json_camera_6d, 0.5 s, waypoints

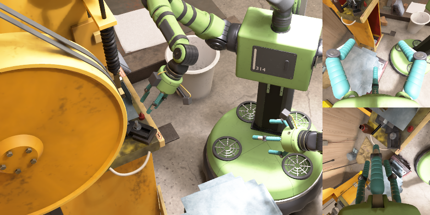R -38 -9 1787, -50 68 54, 2 -62 79, 46. L 336 96 1754, -68 -3 74, 39 -86 32, 102. Camera 1570, -7 -64 -77
{"right": {"position": [-0.038, -0.009, 1.787], "rotation": [-0.868, -0.400, -0.293, 0.019, -0.617, 0.787], "gripper": 0.046}, "left": {"position": [0.336, 0.096, 1.754], "rotation": [-0.623, -0.509, -0.594, 0.393, -0.860, 0.324], "gripper": 0.102}}

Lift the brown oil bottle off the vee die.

{"right": {"position": [-0.091, 0.043, 1.778], "rotation": [-0.547, -0.062, -0.835, -0.412, -0.848, 0.333], "gripper": 0.046}, "left": {"position": [0.336, 0.096, 1.754], "rotation": [-0.622, -0.509, -0.595, 0.394, -0.860, 0.323], "gripper": 0.102}}
